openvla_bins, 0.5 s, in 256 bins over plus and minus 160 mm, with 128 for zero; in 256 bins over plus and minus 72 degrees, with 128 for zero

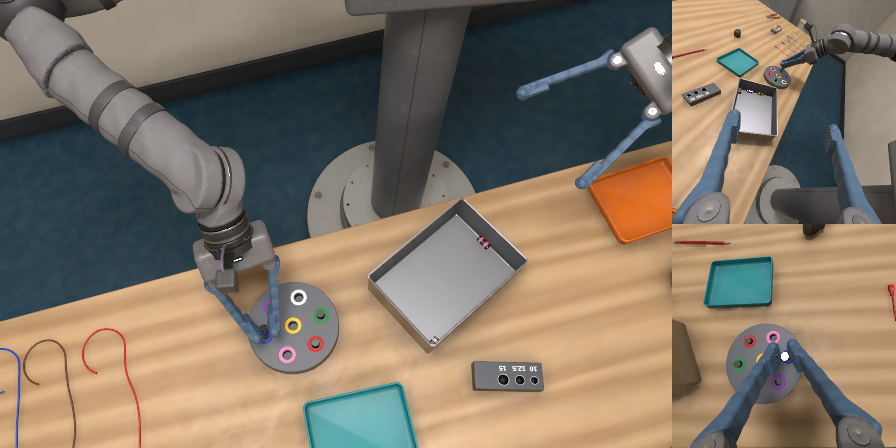R -105 151 889, 22 83 52, -94 32 -12, 10. L 286 -115 804, -78 52 36, -52 -85 9, 124. Camera 937, -2 -40 -92

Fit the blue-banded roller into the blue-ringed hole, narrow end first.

128 129 131 128 128 128 15 128 128 128 128 128 128 255
